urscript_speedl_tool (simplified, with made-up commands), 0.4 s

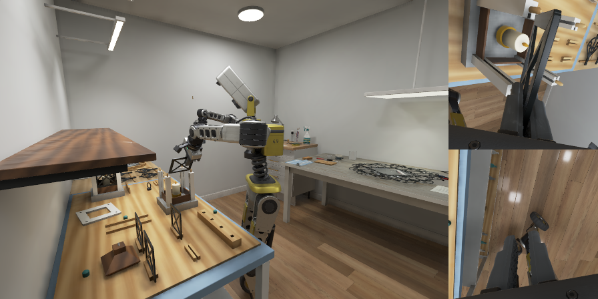R -158 195 1481, 0 100 0, 51 0 86, 14. L -182 226 960, -35 76 54, -42 -65 64, 4. Base. Camera 486, 0 17 99, 100 1 0

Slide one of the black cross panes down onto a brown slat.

right: speedl(in_tool([0.000, 0.000, 0.000, 0.00, 0.00, 0.00]), a=5)
right: rq_move(222)
left: speedl(in_tool([-0.001, -0.020, 0.028, 0.04, 0.01, 0.01]), a=5)
left: rq_move(255)
set_base([0.000, 0.000, 0.000])
